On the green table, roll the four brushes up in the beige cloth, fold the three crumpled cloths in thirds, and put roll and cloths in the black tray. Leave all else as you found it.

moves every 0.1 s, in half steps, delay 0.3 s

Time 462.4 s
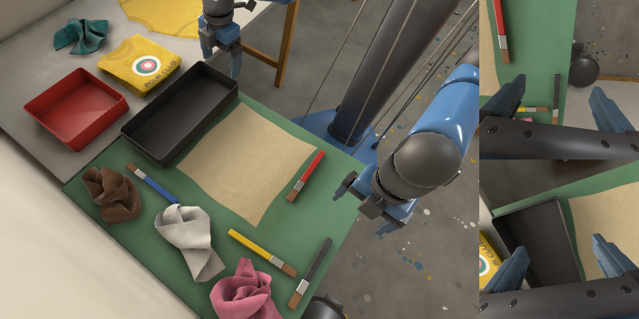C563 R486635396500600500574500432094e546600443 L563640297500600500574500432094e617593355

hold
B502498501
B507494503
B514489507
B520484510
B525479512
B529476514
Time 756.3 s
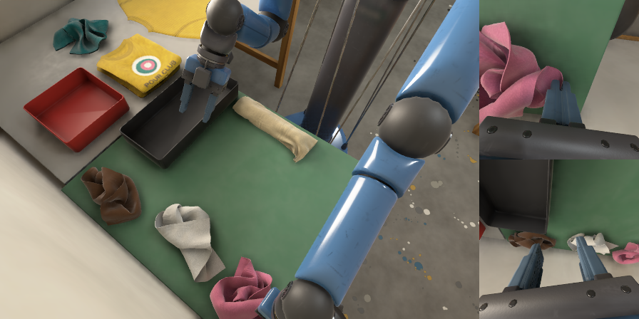C563 R471636356467582454592519467050e522634440 L518673244486598484577500436003e568588316

R500460500e502458504 L500460500e499456498
R500460500e501458502 L499460498e500458500
R500460500e501460502 L500460500e500460500
R500458500e500460500 L500458500e501462502
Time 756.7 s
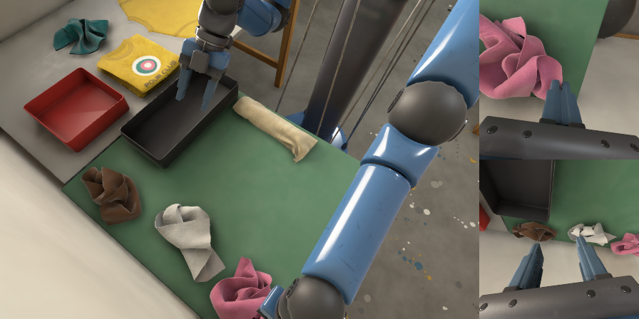C563 R471625356466582454592519467050e522625439 L518661244486598484577500436003e569581317

R500462500e501460502 L501460502e500460500
R500470500e504460507 L501468502e495448496
R500482500e505470509 L500482500e493452492
hold
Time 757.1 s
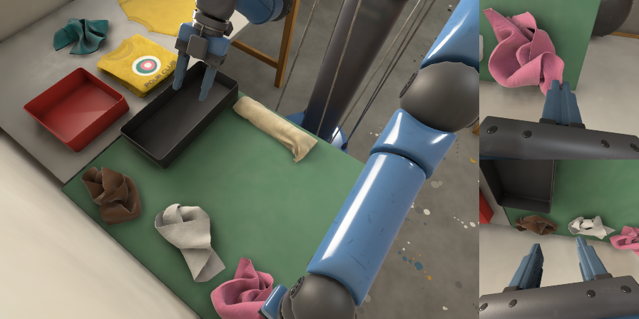C563 R471616356467582454592519467050e522616439 L518652244486598484577500436003e569572317

hold
hold
R500498500
hold
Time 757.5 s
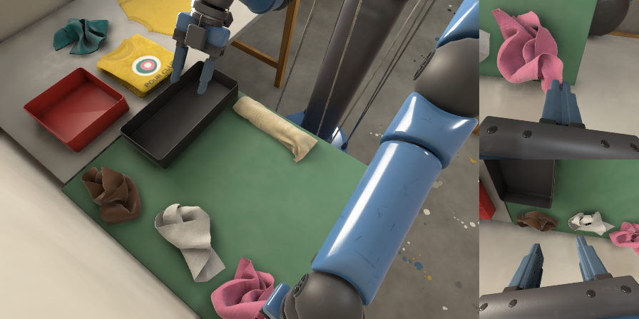C563 R471612356467582454592519467050e522609440 L518648244486598484577500436003e568563316

L499492503498500501500
L500482509496500505500
L504476516495500507500
L505468518495500507500
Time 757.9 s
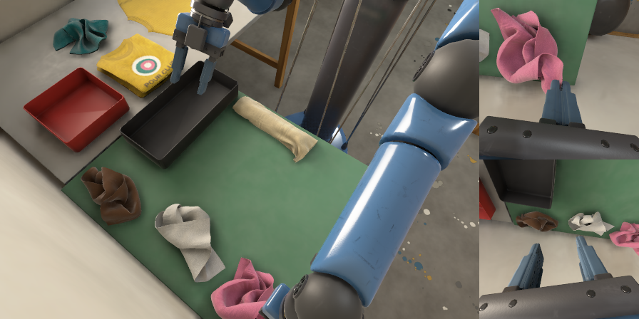C563 R471612356467582454592519467050e522610440 L518648244486598484577500436003e569565317

L506456524492500511500
L507446533492500514500
L508438539490498515500
L506430545489498517500
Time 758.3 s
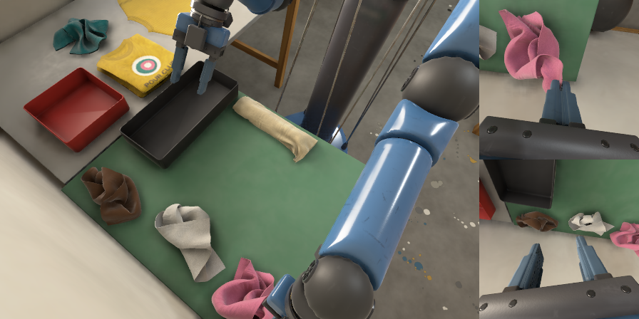C563 R471612356467582454592519467050e522610440 L519643247482596481576501436003e573577324

L503434546492498518500
L503440546493498517500
L500444546495498516500
L497446549495498516500
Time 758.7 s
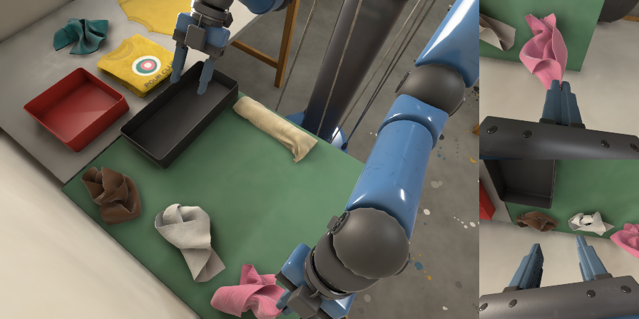C563 R471612356467582454592519467050e522610440 L520628256470591472577506436003e582593338

L494446551496498518500
L495448553496498518500
L494450556498498517500
L492452557499498519500
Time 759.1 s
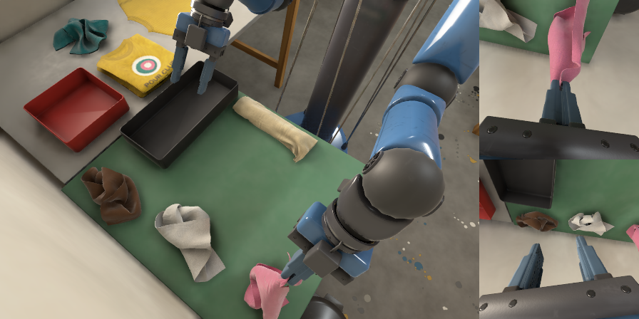C563 R471612356467582454592519467050e522610440 L520615267459585467577513437003e587599346

L492454557499498519500
L493456558501498518500
L492456566502496520500
L494456572503496521500
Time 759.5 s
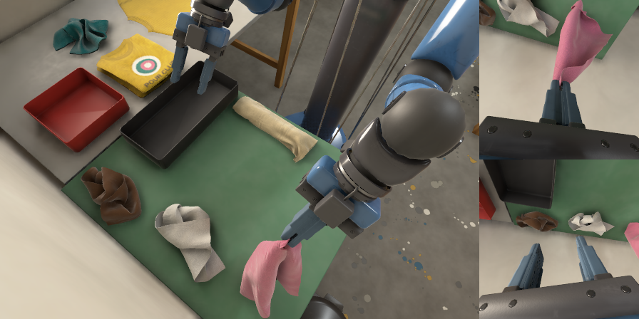C563 R471612356467582454592519467050e522610440 L519605278450579465576521438003e589602352

L494456576503496523500
L494458576503496523500
L494466565503496519500
L496476548503498514500
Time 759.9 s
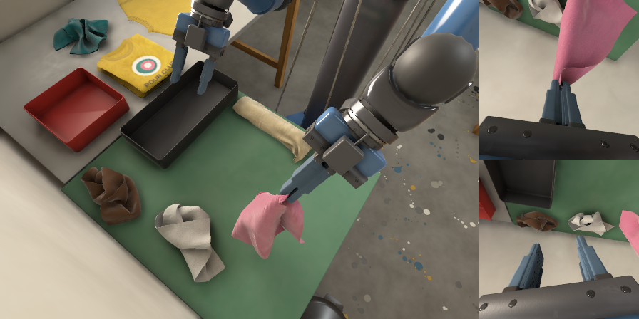C563 R471612356467582454592519467050e522610440 L517594294438570464573534441003e594606362

L498488526503500510500
L499496510500500504500
hold
hold
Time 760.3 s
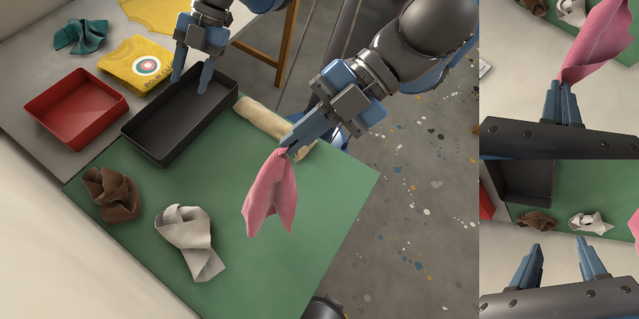C563 R471612356467582454592519467050e522610440 L516588306431562463570544443003e597608367

hold
hold
hold
hold
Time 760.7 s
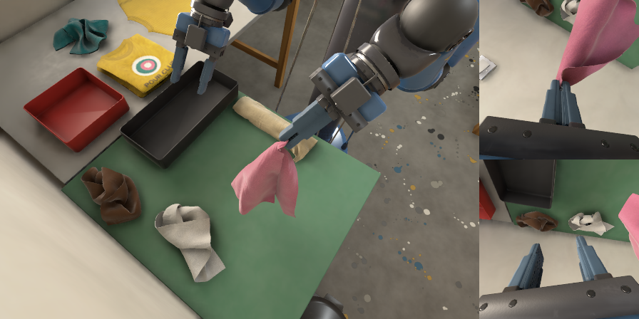C563 R471612356467582454592519467050e522610440 L516588307430561464569545443003e598608368

hold
hold
hold
hold
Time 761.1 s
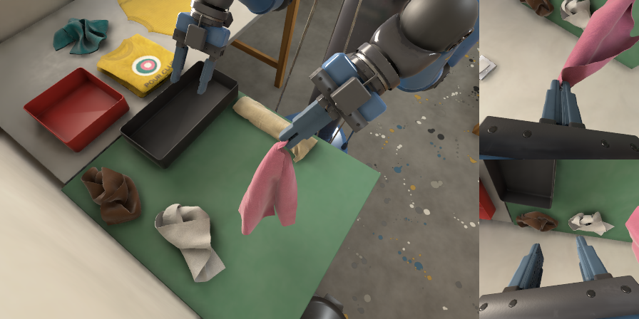C563 R471612356467582454592519467050e522610440 L516588307430561463569545443003e598608368

hold
hold
hold
hold
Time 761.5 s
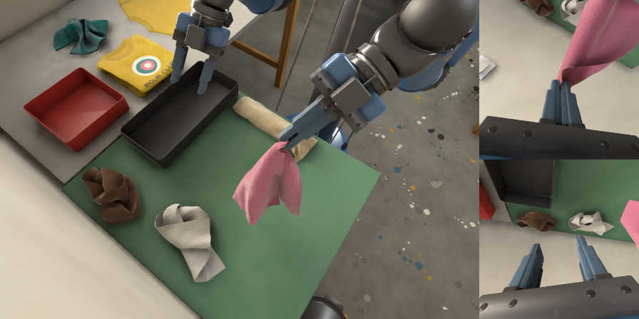C563 R471612356467582454592519467050e522610440 L516588307430561464569545443003e598608368

hold
hold
hold
hold
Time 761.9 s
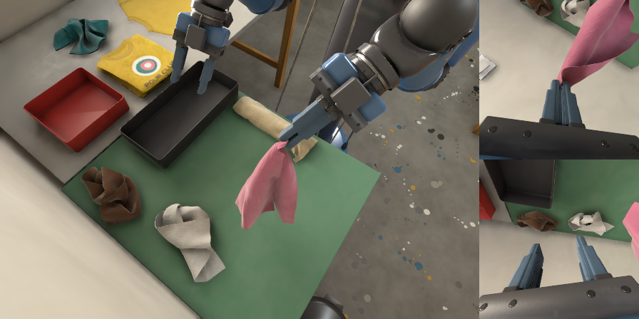C563 R471612356467582454592519467050e522610440 L516588307430561464569545443003e598608368

hold
hold
hold
hold
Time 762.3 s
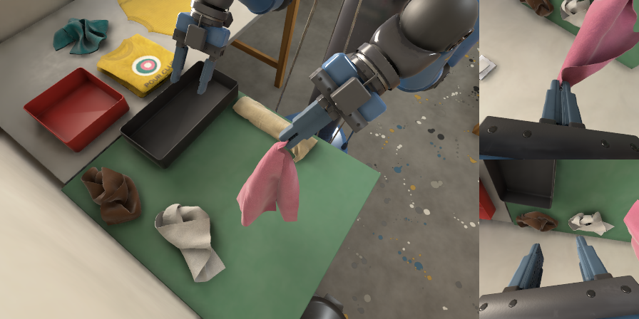C563 R471612356467582454592519467050e522610440 L516588307430561463569545443003e598608368

hold
hold
hold
hold
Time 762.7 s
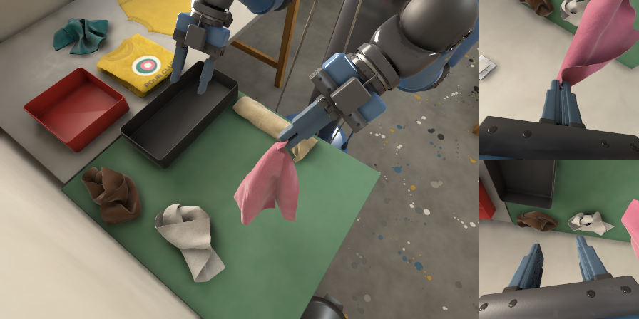C563 R471612356467582454592519467050e522610440 L516588307430561464569545443003e598608368

hold
hold
hold
hold
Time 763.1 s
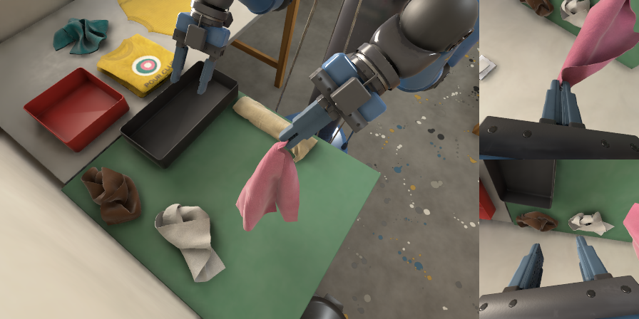C563 R471612356467582454592519467050e522610440 L516588307430561463569545443003e598608368

hold
hold
hold
hold
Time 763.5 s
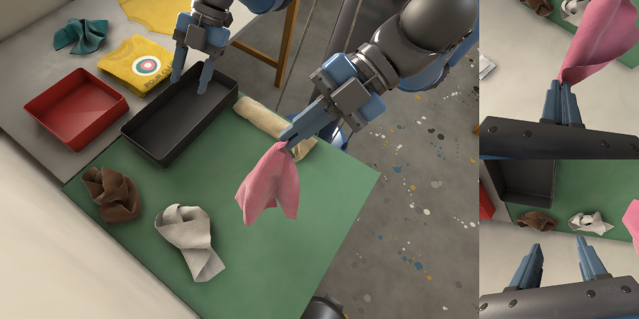C563 R471612356467582454592519467050e522610440 L516588307430561464569545443003e598608368

hold
hold
hold
hold
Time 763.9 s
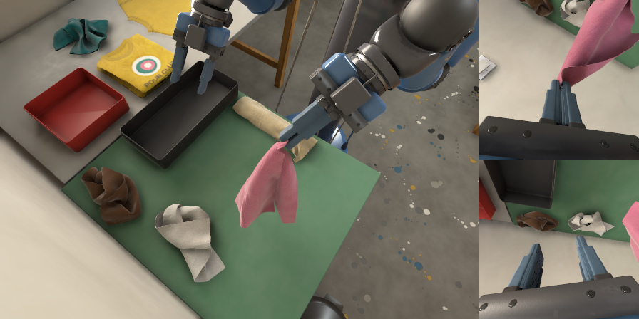C563 R471612356467582454592519467050e522610440 L516588307430561464569545443003e598608368

hold
hold
hold
hold
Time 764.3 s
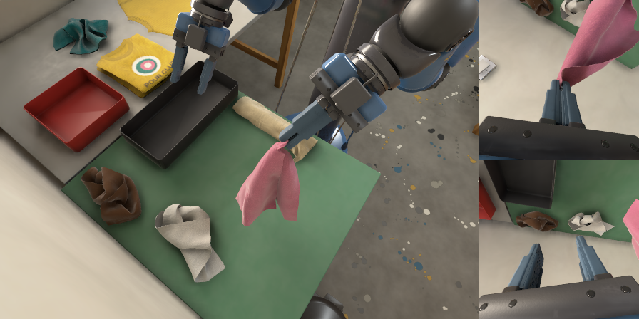C563 R471612356467582454592519467050e522610440 L516588307430561464569545443003e598608368

hold
hold
hold
hold
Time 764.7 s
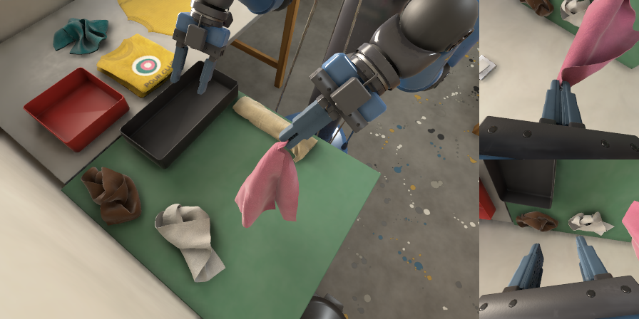C563 R471612356467582454592519467050e522610440 L516588307430561463569545443003e598608368

hold
hold
hold
hold
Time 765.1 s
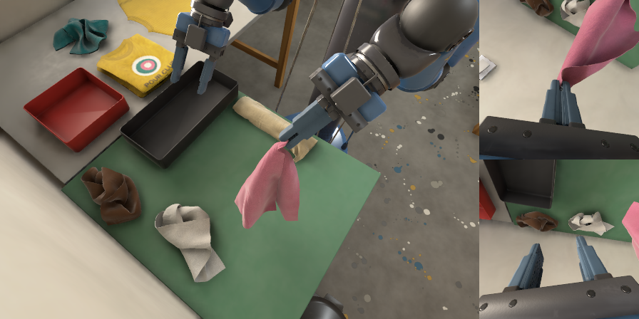C563 R471612356467582454592519467050e522610440 L516588307430561463569545443003e598608368

hold
hold
hold
hold
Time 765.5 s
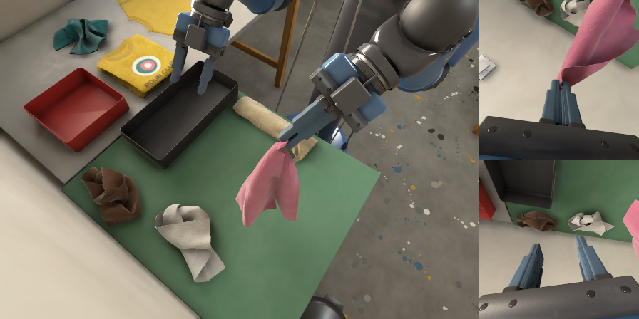C563 R471612356467582454592519467050e522610440 L516588307430561463569545443003e598608368

hold
hold
R502502499499498498500 L500500500496504497500
R503504496501494497500 L500500500492506493500
R502506495502490495500 L500500500490508490500
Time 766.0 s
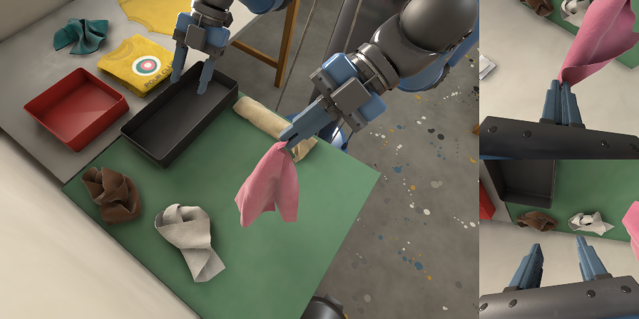C563 R471612356467582454592519467050e522610440 L516588307430561464569545443003e598608368

R502508495502488495500 L500500500490512490500
R502510492500488496500 L500502500487514489500
R504510491499486494497 L500502500483514486500
R504510491500484491497 L501500502482514485500
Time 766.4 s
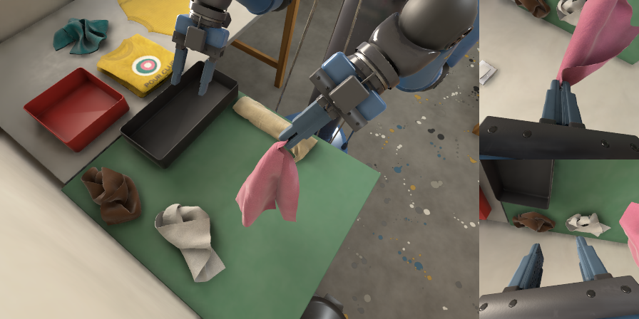C563 R472613355470583453594517471050e522610440 L516588307431562463568539438003e597608368

R502510492500482491500 L501500502482516485500
R504512491498482492500 L500500500482518485500
R504514491498480492500 L500502500481520483500
R504514491498478492500 L500502500481520481500
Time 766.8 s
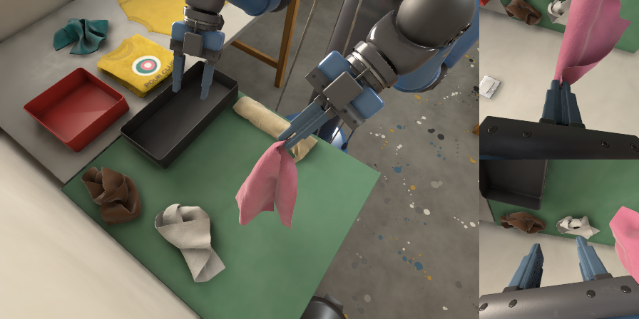C563 R472615353480584450597512482048e521609438 L516588307434565463564525427003e596607367

R503514489496478493500 L500502500481520481500
R505514488493478492500 L500500500480522479500
R505514488493478492497 L500500500480522479500
R503514489493476492500 L501502502480522479500
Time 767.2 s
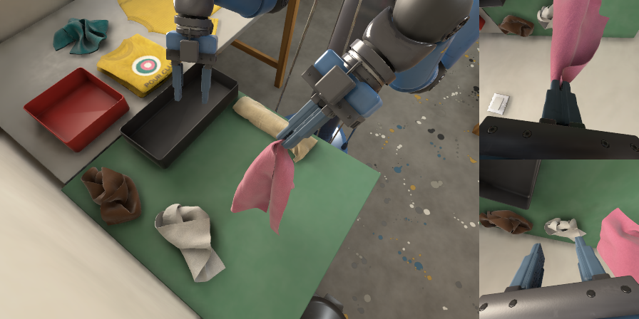C563 R473618351493584447600506497047e519609437 L516589307437568463555505416003e594607365

R503516489492476493500 L501502502480524479500
R505516488489476492500 L500500500480524479500
R505514488489476492500 L500500500481524478500
R505514488489476492500 L500502500481524478500
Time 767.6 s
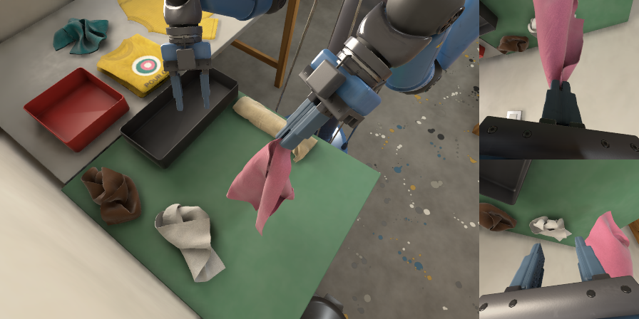C563 R474622348508582443599500514047e517609436 L516589307442572462539484409003e591606364

R506516490487476493500 L500502500482524480500
R503514489485476494500 L500500500482522480500
R503514489486478496500 L502500499482522480500
R504514491486480496500 L500502500485522481500
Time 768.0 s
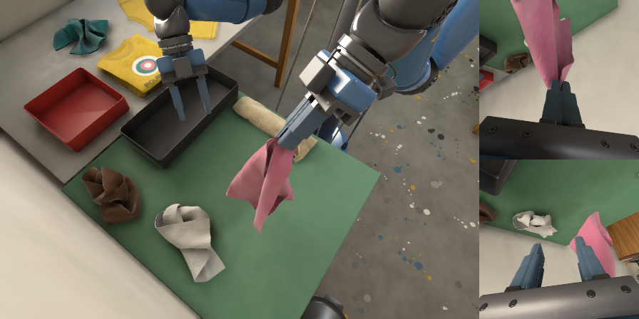C563 R475625346524576440594497533044e514608434 L516589307447576462517466408003e589605363

R506512490485480494500 L500502500485522481500
R503512489484480495497 L501502502486522483500
R502512492485482497500 L501500502488520482500
R504512491486484496500 L500500500489518483500
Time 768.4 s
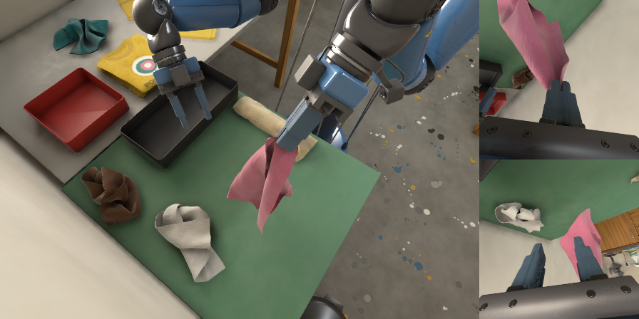C563 R476629343537568437587498549044e511608433 L516590307452578461495453412003e586604362

R504510491487486498500 L500500500490518485500
R503508494487488498500 L500502500491516487500
R502508495487488498500 L500500500491514487500
R502508495487490498500 L500500500492512489500
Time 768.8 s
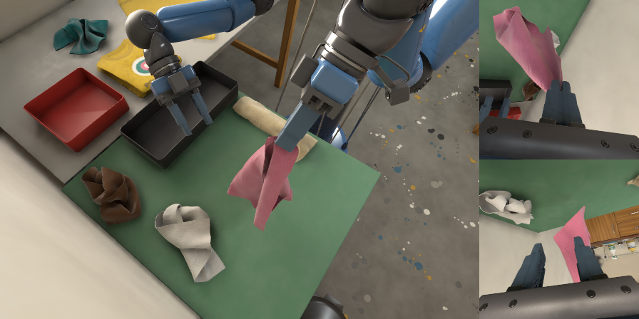C563 R477632341550558436578502562041e507607430 L516590307457581460473446420003e584603361

R503506496490492499500 L500500500493510492500
R503506496493492499500 L501500502496510493500
R501504497496494500500 L503498501497508495500
R502502499497498499500
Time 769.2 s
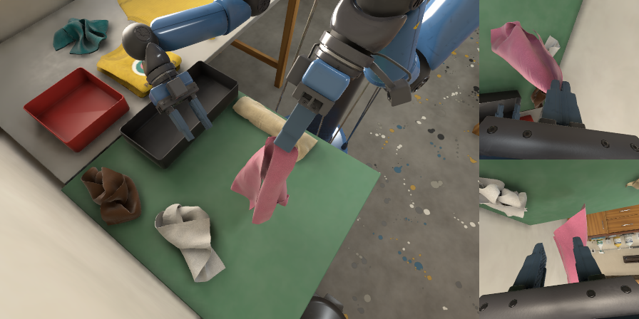C563 R477633340555552435574506567041e506606429 L516590307460582459461445426003e583602361

L500500500499500498500
hold
hold
hold
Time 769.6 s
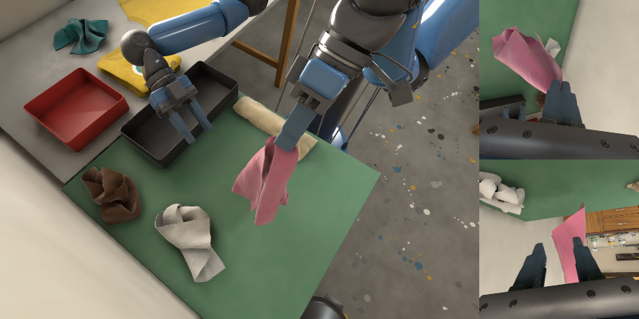C563 R478634339558549435571509570041e505606428 L516590307461583459455444430003e582602361

hold
hold
hold
hold
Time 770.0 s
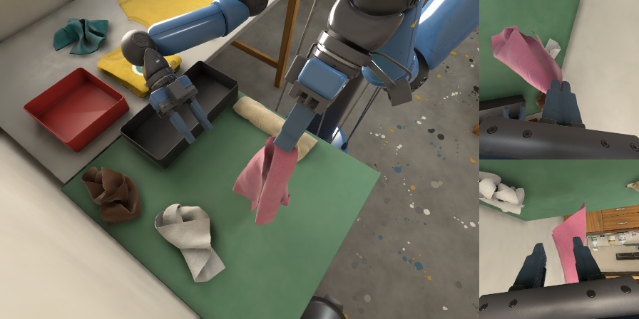C563 R478634339558549435571509570041e505606428 L516591307462583459455445430003e582602361

hold
hold
hold
hold
